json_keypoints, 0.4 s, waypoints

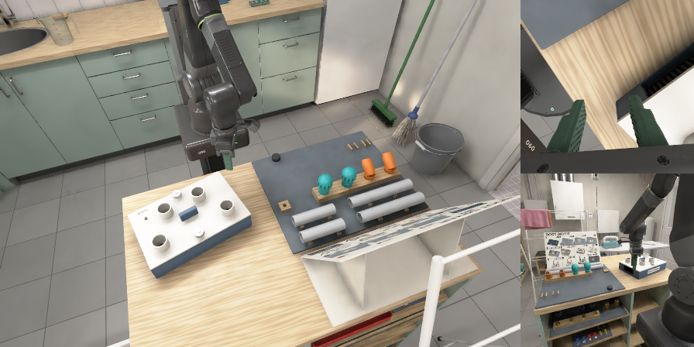R 400 -1 106, 0 -1 -100, 92 -39 0, 44. Base. Camera 1084 -108 800, -64 19 -74, 33 94 -5
{"arm": {"points": [399.8, -0.1, 226.3, 370.5, 11.5, 106.3, 429.0, -13.4, 106.4]}, "base": [0.0, 0.0, 0.000]}

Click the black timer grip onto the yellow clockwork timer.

{"arm": {"points": [364.8, 138.8, 185.5, 334.1, 145.9, 65.4, 396.1, 131.9, 65.6]}, "base": [-0.1, -0.1, 0.000]}
